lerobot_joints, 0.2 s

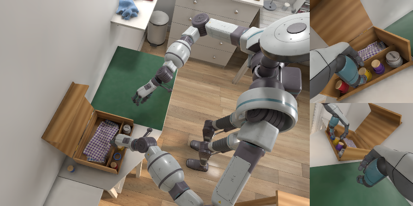R joints 80 38 -93 111 19 -38 56, 633 75 89, 20 22 -96, 68 67 29, 17, tips 22 39 153, 30 77 155, 5 76 155. L joints 41 68 -50 113 20 -47 63, 647 378 65, 18 0 -98, -98 -4 -18, 36, tips 21 -30 153, 30 -84 155, 6 -88 155. Torso joints 521. Base. Camera 440 741 1328, 7 -49 -87, -95 -29 9
{"right_j1.pos": 79.5, "right_j2.pos": 38.0, "right_j3.pos": -93.5, "right_j4.pos": 111.2, "right_j5.pos": 19.4, "right_j6.pos": -37.9, "right_j7.pos": 56.5, "right_grip.pos": 14, "right_thumb_x.pos": 21.6, "right_thumb_y.pos": 39.2, "right_thumb_z.pos": 153.0, "right_index_x.pos": 30.0, "right_index_y.pos": 77.2, "right_index_z.pos": 155.0, "right_middle_x.pos": 5.3, "right_middle_y.pos": 76.3, "right_middle_z.pos": 154.6, "left_j1.pos": 41.2, "left_j2.pos": 68.3, "left_j3.pos": -49.8, "left_j4.pos": 113.4, "left_j5.pos": 19.8, "left_j6.pos": -47.1, "left_j7.pos": 63.2, "left_grip.pos": 30, "left_thumb_x.pos": 21.1, "left_thumb_y.pos": -30.0, "left_thumb_z.pos": 153.1, "left_index_x.pos": 30.1, "left_index_y.pos": -84.0, "left_index_z.pos": 154.5, "left_middle_x.pos": 5.6, "left_middle_y.pos": -88.4, "left_middle_z.pos": 154.9, "t1.pos": 521.3, "forward.pos": 0.0, "left.pos": 0.0, "turn_left.pos": 0.0}

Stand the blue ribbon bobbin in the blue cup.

{"right_j1.pos": 79.5, "right_j2.pos": 38.0, "right_j3.pos": -93.5, "right_j4.pos": 111.2, "right_j5.pos": 19.4, "right_j6.pos": -37.9, "right_j7.pos": 56.5, "right_grip.pos": 14, "right_thumb_x.pos": 21.8, "right_thumb_y.pos": 38.8, "right_thumb_z.pos": 153.3, "right_index_x.pos": 30.0, "right_index_y.pos": 77.1, "right_index_z.pos": 155.0, "right_middle_x.pos": 5.2, "right_middle_y.pos": 76.4, "right_middle_z.pos": 154.6, "left_j1.pos": 41.8, "left_j2.pos": 68.9, "left_j3.pos": -49.5, "left_j4.pos": 114.2, "left_j5.pos": 21.1, "left_j6.pos": -47.7, "left_j7.pos": 62.8, "left_grip.pos": 30, "left_thumb_x.pos": 21.1, "left_thumb_y.pos": -30.2, "left_thumb_z.pos": 153.1, "left_index_x.pos": 30.1, "left_index_y.pos": -85.0, "left_index_z.pos": 154.6, "left_middle_x.pos": 5.6, "left_middle_y.pos": -86.8, "left_middle_z.pos": 154.6, "t1.pos": 521.3, "forward.pos": -0.1, "left.pos": 0.1, "turn_left.pos": 0.0}
